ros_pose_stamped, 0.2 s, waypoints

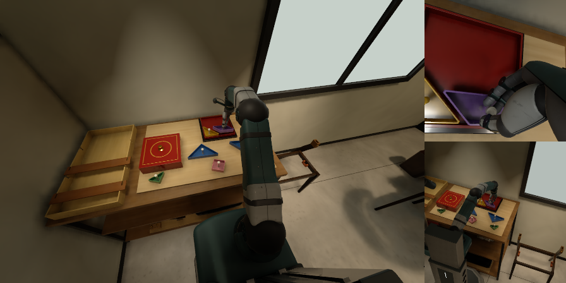R 682 -72 96, -40 32 -86, 72 -46 -51, 11, tips 15 33 125, 24 60 126, 6 60 125. Base. Camera 17 156 731, 64 -14 -75, -22 -98 0
pose: {position: {x: 0.6823, y: -0.0720, z: 0.0960}, orientation: {x: -0.847, y: -0.458, z: 0.105, w: 0.247}}
gripper: {position: 0.0113}
thumb: {thumb_x: 0.0149, thumb_y: 0.0333, thumb_z: 0.1246}
index: {index_x: 0.0244, index_y: 0.0596, index_z: 0.1256}
middle: {middle_x: 0.0065, middle_y: 0.0598, middle_z: 0.1252}
base: {forward: 0.0000, left: 0.0000, turn_left: 0.000}

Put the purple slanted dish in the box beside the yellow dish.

pose: {position: {x: 0.6824, y: -0.0719, z: 0.0829}, orientation: {x: -0.847, y: -0.459, z: 0.104, w: 0.248}}
gripper: {position: 0.0079}
thumb: {thumb_x: 0.0152, thumb_y: 0.0355, thumb_z: 0.1241}
index: {index_x: 0.0240, index_y: 0.0578, index_z: 0.1250}
middle: {middle_x: 0.0064, middle_y: 0.0589, middle_z: 0.1246}
